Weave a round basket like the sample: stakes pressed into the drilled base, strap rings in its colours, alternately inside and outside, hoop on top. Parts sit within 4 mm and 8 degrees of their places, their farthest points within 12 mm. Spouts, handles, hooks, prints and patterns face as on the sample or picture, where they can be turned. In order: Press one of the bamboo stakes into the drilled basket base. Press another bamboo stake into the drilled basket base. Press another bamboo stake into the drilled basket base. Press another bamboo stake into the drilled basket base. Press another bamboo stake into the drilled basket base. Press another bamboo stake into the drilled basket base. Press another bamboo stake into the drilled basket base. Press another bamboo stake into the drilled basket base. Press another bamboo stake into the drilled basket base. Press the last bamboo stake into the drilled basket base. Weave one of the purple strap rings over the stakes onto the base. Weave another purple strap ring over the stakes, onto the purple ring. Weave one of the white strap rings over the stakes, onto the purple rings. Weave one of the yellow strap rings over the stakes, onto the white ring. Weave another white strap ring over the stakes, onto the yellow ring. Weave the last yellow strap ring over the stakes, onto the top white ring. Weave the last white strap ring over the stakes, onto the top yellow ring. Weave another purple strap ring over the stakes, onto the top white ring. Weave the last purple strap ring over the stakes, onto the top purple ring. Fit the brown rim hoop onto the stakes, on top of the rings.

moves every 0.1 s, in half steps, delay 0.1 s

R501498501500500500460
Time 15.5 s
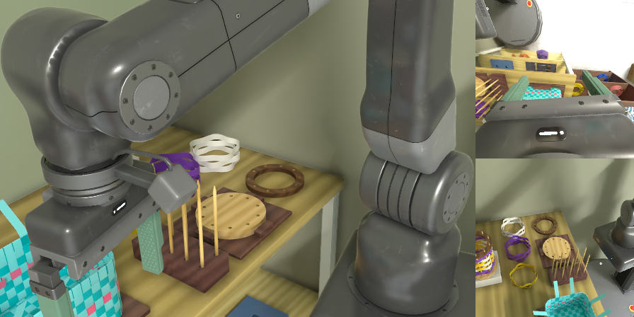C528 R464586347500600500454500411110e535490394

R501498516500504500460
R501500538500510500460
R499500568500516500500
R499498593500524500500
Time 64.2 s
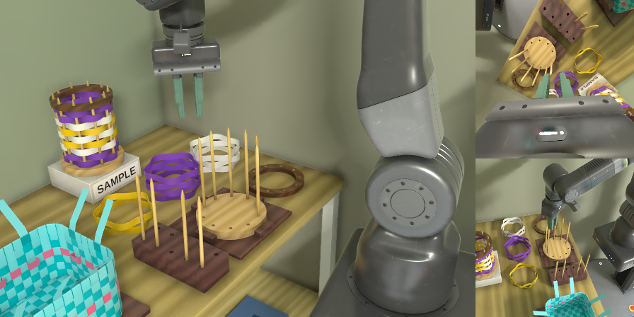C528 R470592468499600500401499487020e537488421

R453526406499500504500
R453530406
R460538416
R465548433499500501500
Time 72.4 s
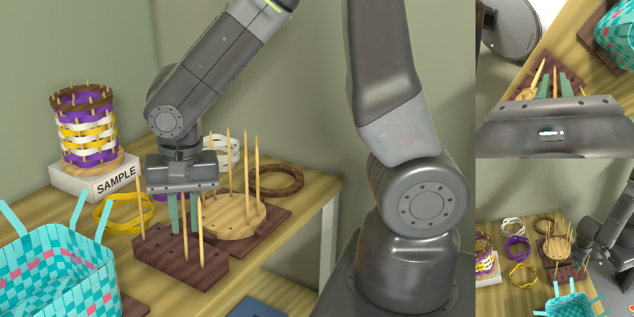C528 R470626433497600499401497487020e523492415

R503498500500500500480
hold
R501500501
hold
hold
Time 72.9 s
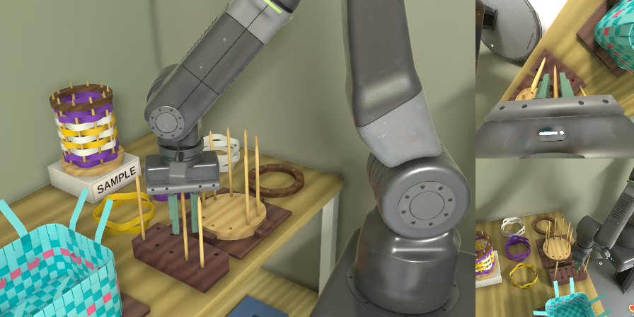C528 R470626433497600499401497487010e523492415

hold
hold
hold
R503480500
R503458500
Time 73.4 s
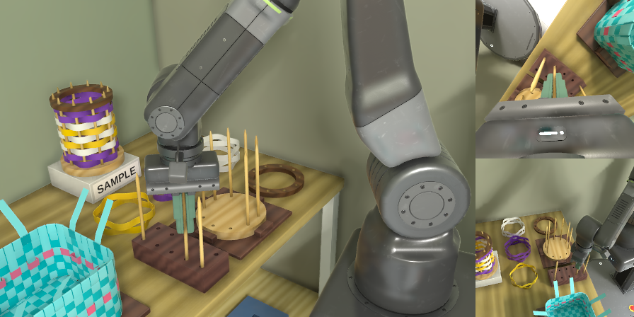C528 R470624433497600499401497487005e524491415

R504440504
R506438511
R507456538
R509478564501500499500
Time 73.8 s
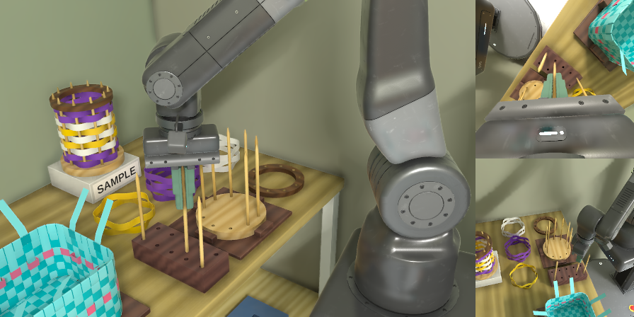C528 R471613436496600499401496487005e535489415

R509494586500500497500
R512502598501500496500
R512504603
R510504599503500497500
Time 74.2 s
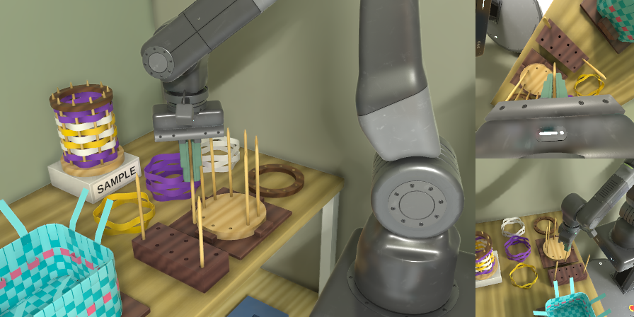C528 R474612456498600499401498487005e531490421

R509510581
R507518555501500499500
R505526528
R501530510
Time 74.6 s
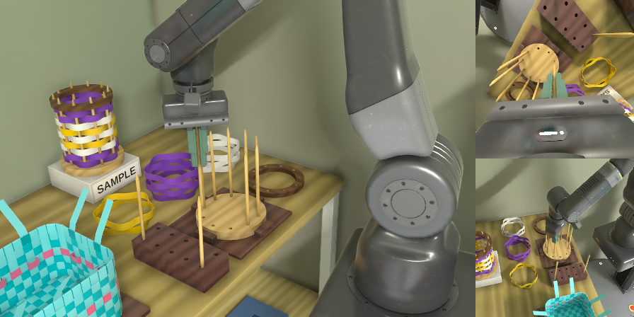C528 R475616469499600500401499487005e525492428

R500524500
R500516497
hold
R501502499
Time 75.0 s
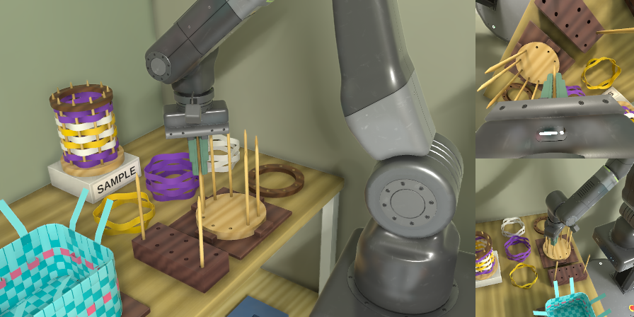C528 R475620469500600500401500487005e522493429

hold
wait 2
R501504496
R501510493
R501514496
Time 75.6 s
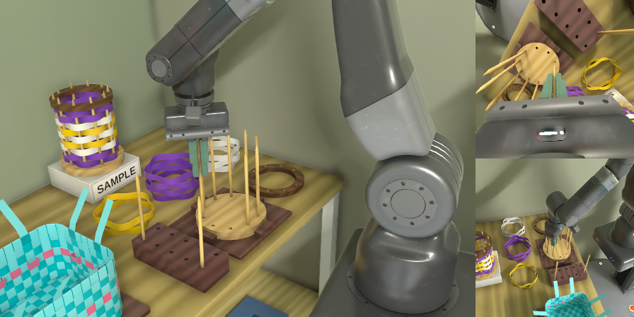C528 R475621469500600500401499487005e522493429

R501516499
R500518500
R501518499
R501516499
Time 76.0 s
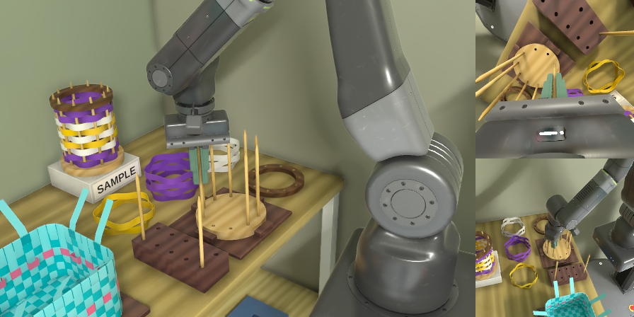C528 R475624469499600500401499487005e519494430

R503520500
hold
hold
hold
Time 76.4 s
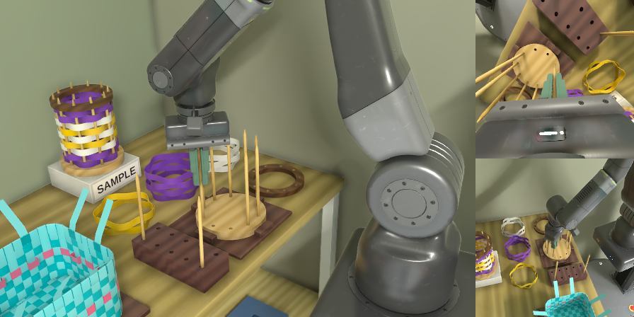C528 R475625469499600500401499486005e519494431

R501508499
R501500499501500499515
R501498499
R503498500
hold
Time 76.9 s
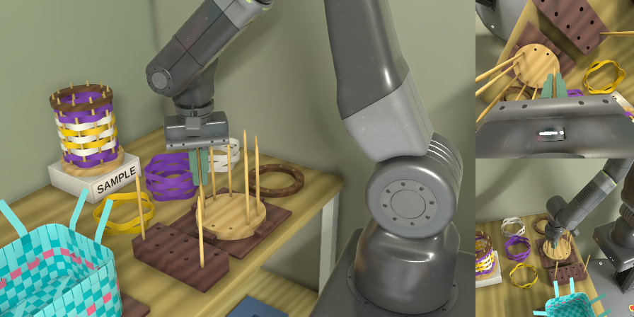C528 R475625469500600500401500486020e519494430

hold
hold
R501494499
R501478499
R500456500
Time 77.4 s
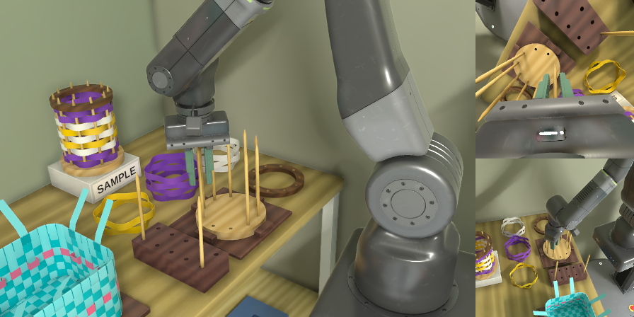C528 R475624469500600500401500486020e520494429

R500430500
R501408499
R499398496
R492400491
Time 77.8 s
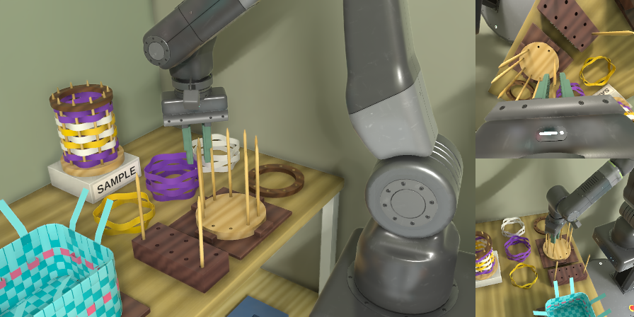C528 R475605468500600500401500487020e533489424

R480410483499500501500
R468426473
R454460459499500501500
R441496449500500503500
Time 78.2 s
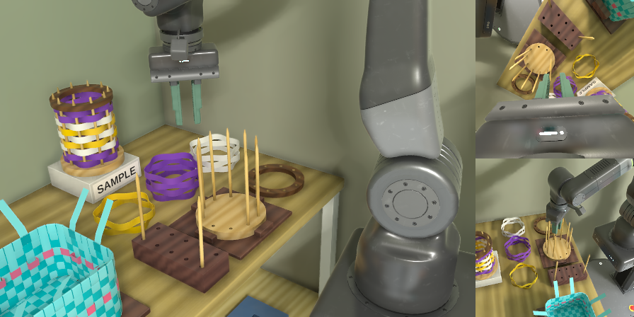C528 R469590464499600500401499487020e538488420

R433526443
R433544443500500503500
R442558450
R455566463497500503500
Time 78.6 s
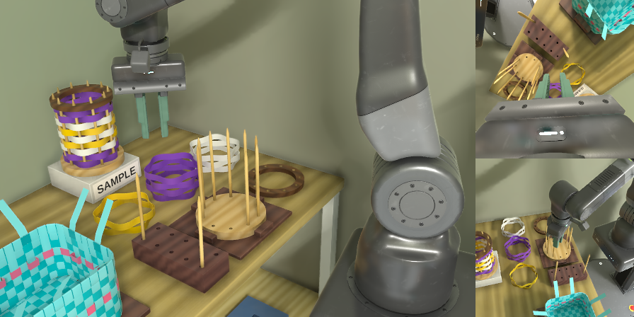C528 R455596452498600500401498487020e528490419

R475576480
R490582493
R499582499
R500580500
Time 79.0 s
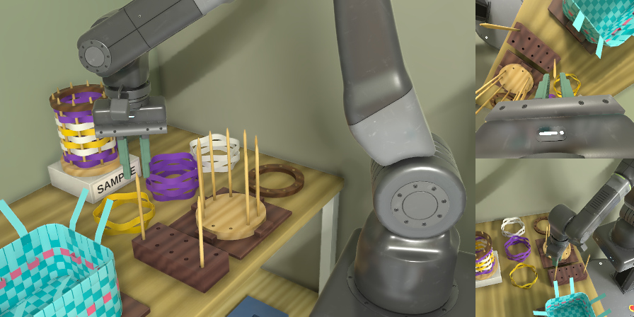C528 R450613448497600499401497487020e515495421

R501566501
R501546501501500501500
R503522500
R501506499
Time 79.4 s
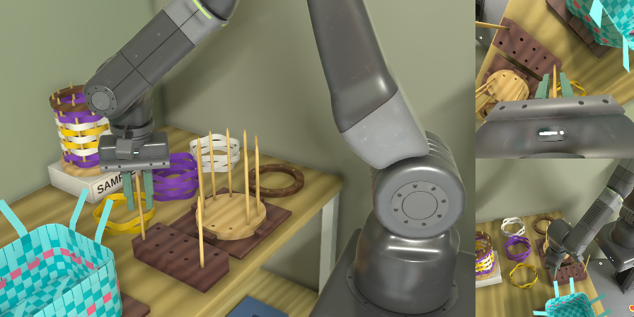C528 R450626448497600500401497487020e508498422

hold
R501498499500500500480
R503498500
hold
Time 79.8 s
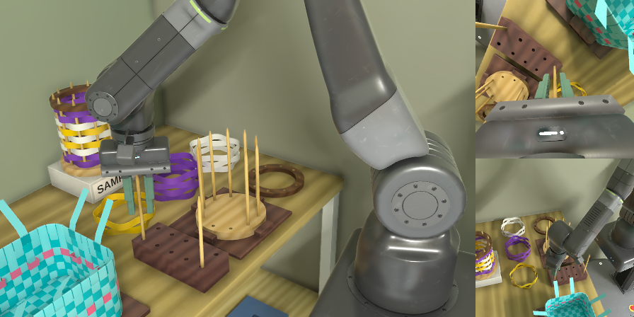C528 R450626448496600500401496487006e508498422

hold
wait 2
R503478500
R503456500
R507440501
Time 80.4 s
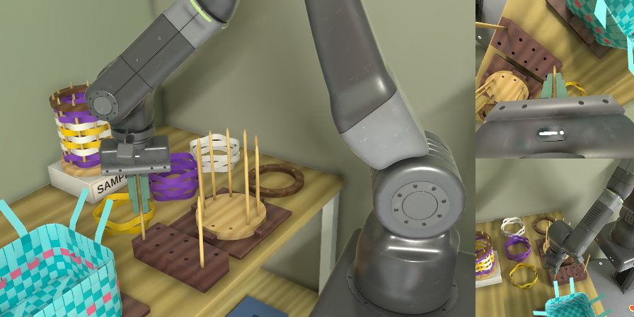C528 R450623448497600500401496487005e511496421

R518438504
R545456512
R569478519500500497500
R589494525
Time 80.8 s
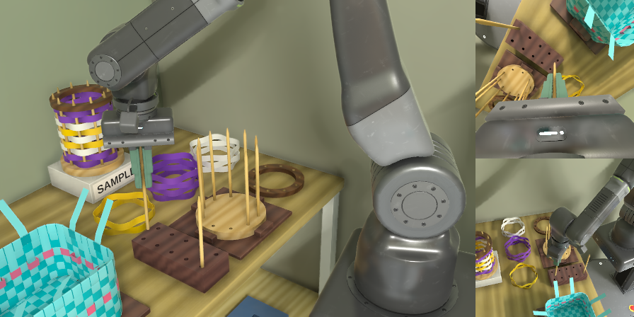C528 R456613450496600500401496487005e522492421

R599500529500500497500
R603502531500500497500
R602504529501500496500
R585510523
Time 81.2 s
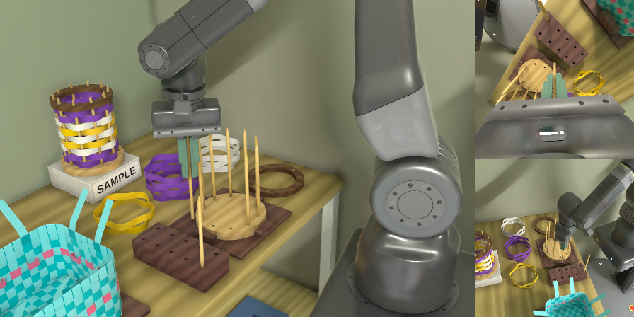C528 R477612456498600499401498487005e535489421

R559516517
R530526510
R511532503
R501526499
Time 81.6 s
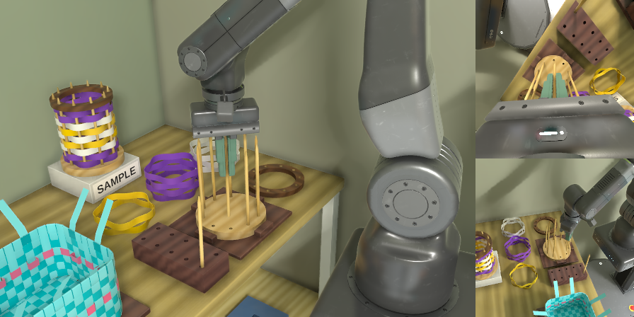C528 R488617460499600500401499486005e535489422

R499516499
hold
R500502500
hold
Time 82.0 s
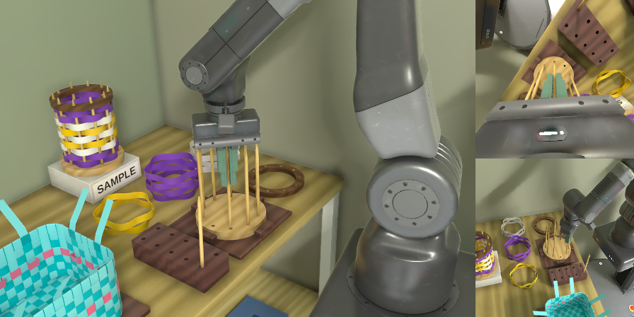C528 R488620459499600500401499486005e533489423

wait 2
R501504499
R503510497
R503516497
R501518499
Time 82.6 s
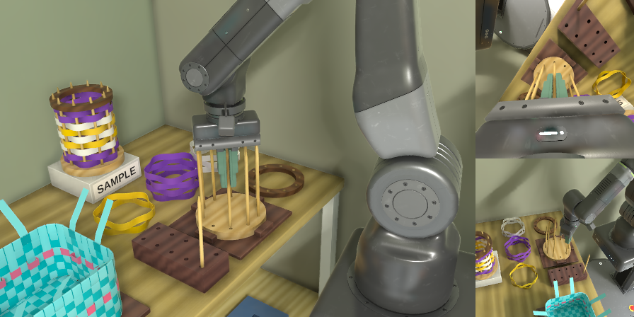C528 R488622459500600500401500487005e531490423

R500518500
R500518500
R500516500
R500520500
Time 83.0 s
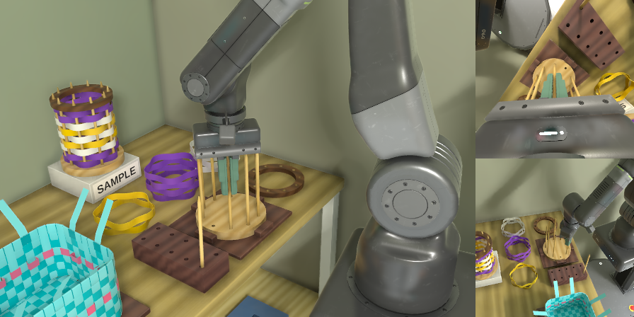C528 R488625459500600500401500486005e529490425

hold
R500522500
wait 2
R500526500
R500528500
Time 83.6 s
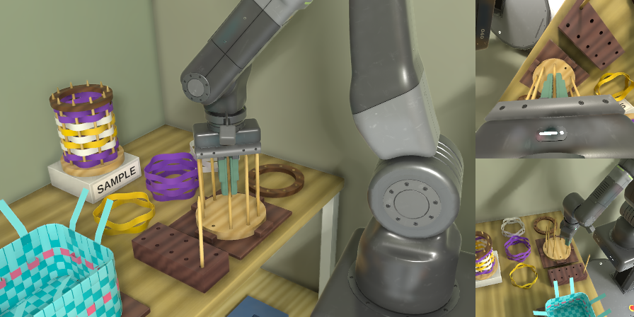C528 R488625459499600500401499486005e528491425

R500528500
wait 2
R501512499
R501500499500500500515
R501498499
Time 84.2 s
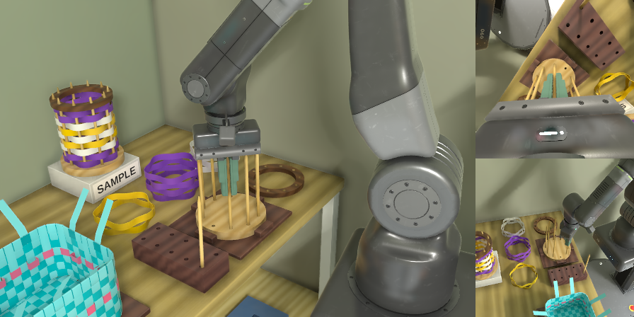C528 R488625459500600500401500486005e529491424

hold
hold
hold
R500498500
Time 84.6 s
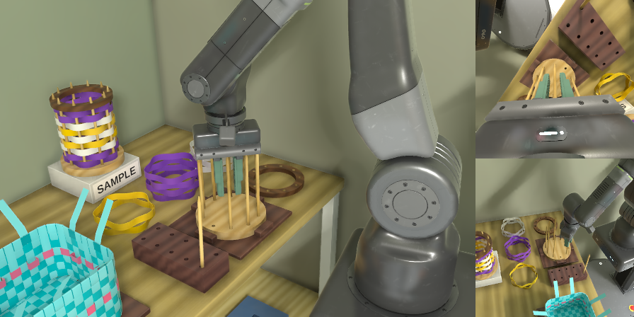C528 R488625459500600500401500486020e529490424

R500494500
R500476500
R500450500
R501420499
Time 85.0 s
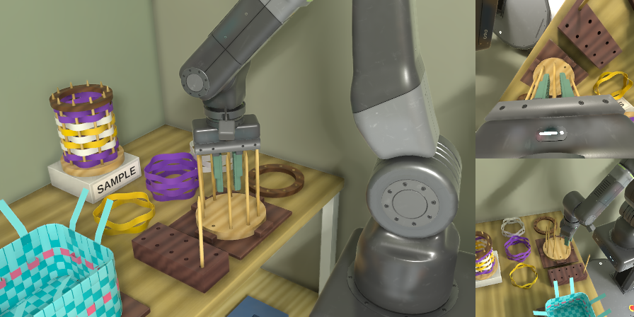C528 R488619459500600500401500486020e534489422

R501398499
R499390490
R493394476
R485414450499500501500
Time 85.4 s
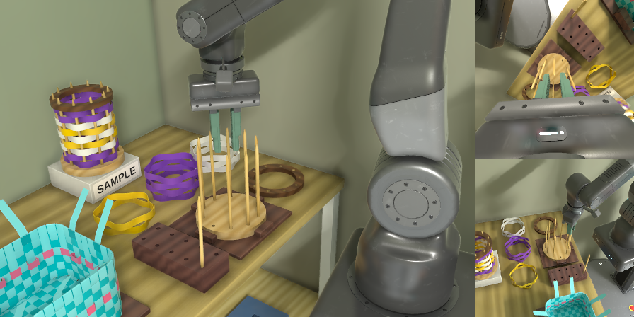C528 R487597457499600500401499486020e552487414

R478440426
R471482408500500503500
R468520402
R471552411499500501500
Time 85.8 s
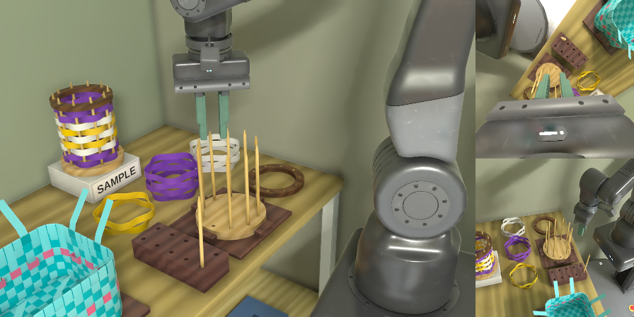C528 R481592436497600501401498487020e559487413

R474572428497500503500
R482586453
R490592479
R496596496
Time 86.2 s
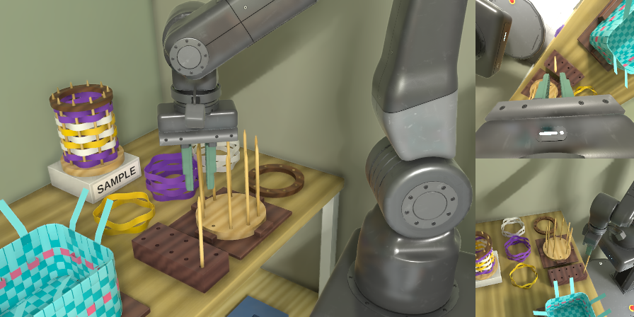C528 R478611428497600500401497487020e546487413

R499592499
R499576499
R500556500
R500530500
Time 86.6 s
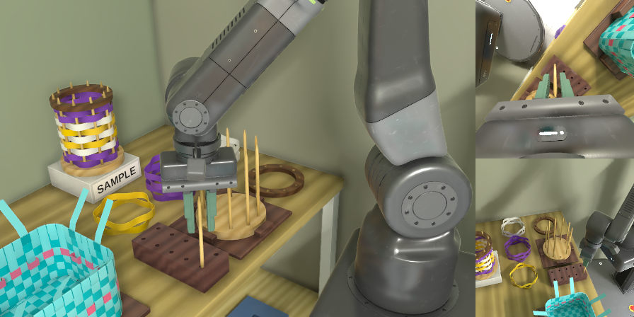C528 R477625428497600499401497487020e529490413

hold
hold
R501498501500500500480
R501500501
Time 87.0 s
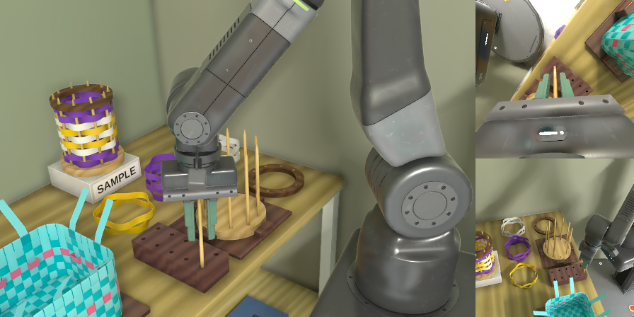C528 R477626428496600499401496487020e528490413

hold
hold
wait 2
R503480500
R503460500
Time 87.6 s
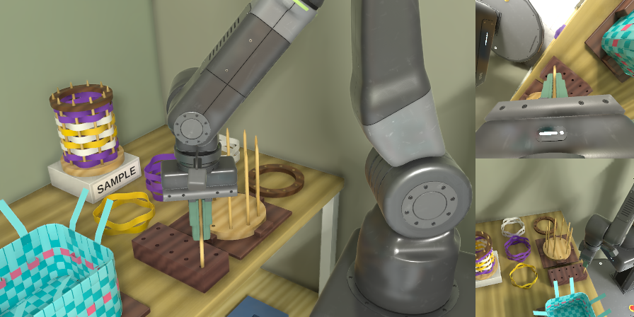C528 R477625428496600499401496487005e530490413

R504442504
R504438510
R505454534
R505478559501500499500
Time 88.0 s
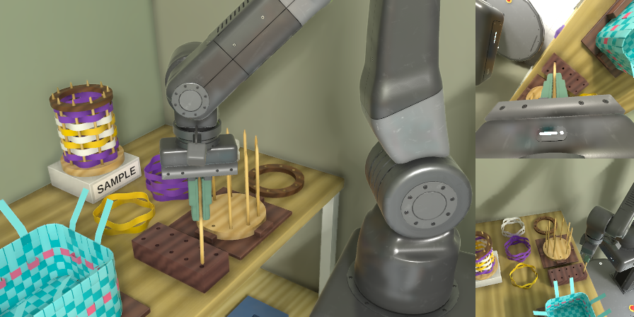C528 R478613431496600499401496486005e542488414

R505494582501500496500
R505500596
R506504600500500497500
R506506595503500497500
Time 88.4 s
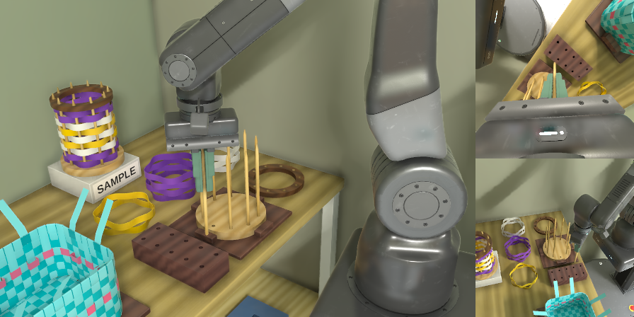C528 R479612448498600499401498487005e537488418

R505512574503500497500
R504520550
R503526525
R500528508
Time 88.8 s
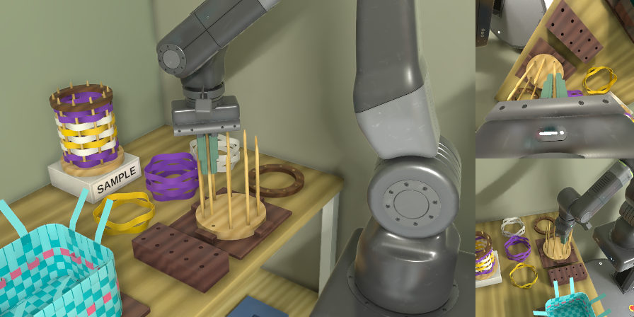C528 R480615462500600500401500487005e530490424

R500524500
R501516499
hold
hold
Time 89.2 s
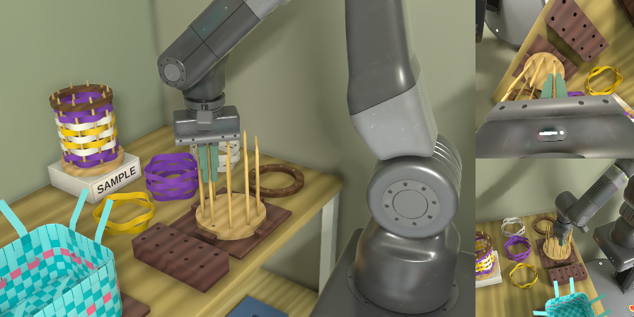C528 R480620462500600500401500486005e527491425

hold
R500500500
hold
hold
hold
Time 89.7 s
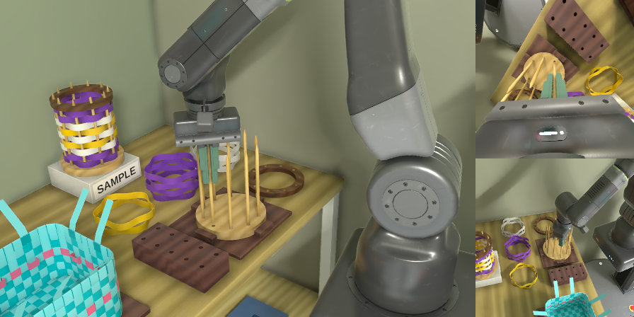C528 R480620462500600500401500486005e527491425

R500504497
R500510494
R501514496
R501516499
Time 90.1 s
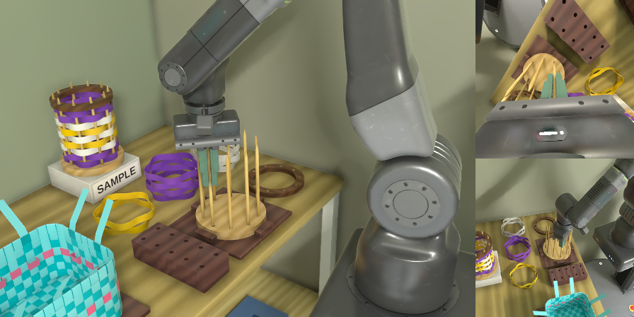C528 R480622462500600500401500486005e525491425

R500518500
R500518500
R501516499
R501518499
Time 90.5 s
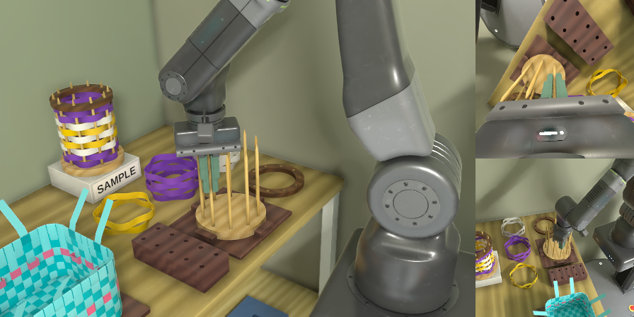C528 R480625462500600500401500486005e523492427

hold
hold
R500508500
R501500499500500500513
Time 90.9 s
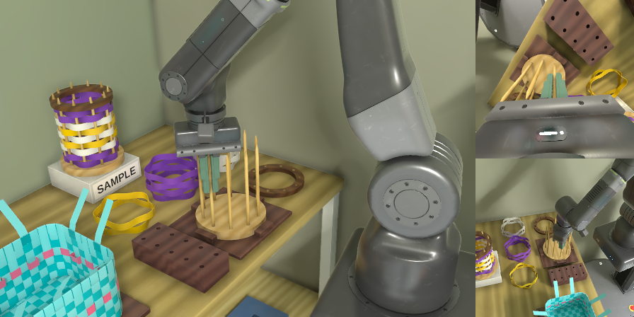C528 R480625462500600500401500486005e523492427

R501498499
hold
hold
hold
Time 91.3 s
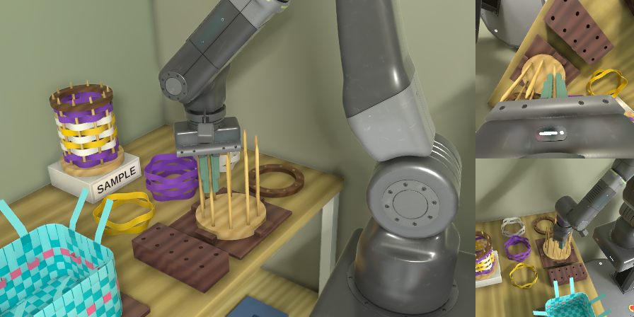C528 R480625462500600500401500486018e523492426

R500498500
R500494500
R500476500
R500452500
